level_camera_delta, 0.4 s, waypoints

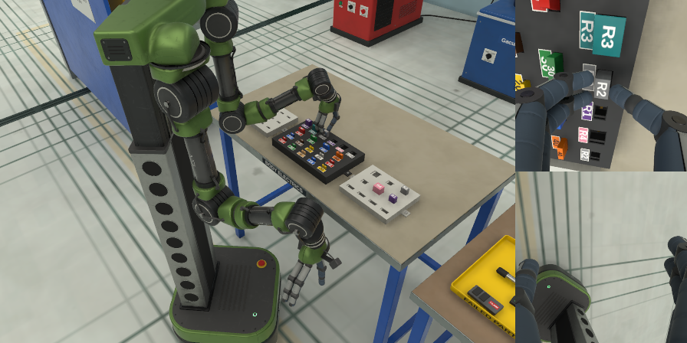R 61 1003 650, -19 89 -42, -64 -44 -63, 126, tips 0 -75 146, 12 74 147, -12 74 147. L 199 1016 1373, -10 99 -7, 79 12 60, 16, tips 0 17 142, 12 -16 145, -12 -16 146. Base. Camera 1080, -5 66 75, 100 7 0

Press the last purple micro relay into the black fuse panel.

R499500500500500500500i500500500m500500500 L537472425501500499507t500503503i500496501m500495501 B500500500
